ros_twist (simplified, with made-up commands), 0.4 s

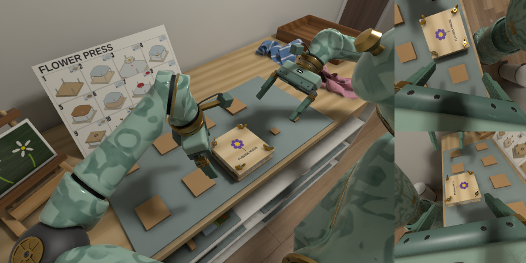R 444 -172 148, 4 78 -63, 100 -5 1, 110. L 443 84 144, -10 -33 -94, -84 53 -9, 110. Base. Camera 173 319 595, 55 -41 -73, -63 -78 -3

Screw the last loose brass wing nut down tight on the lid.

right_twist: {linear: {x: -0.005, y: -0.092, z: 0.028}, angular: {x: -0.03, y: 0.02, z: -0.01}}
right_gripper: {position: 0.110}
left_twist: {linear: {x: 0.037, y: 0.069, z: 0.019}, angular: {x: -0.27, y: 0.13, z: 0.27}}
left_gripper: {position: 0.110}
cmd_vel: {linear: {x: 0.000, y: 0.000}, angular: {z: 0.000}}
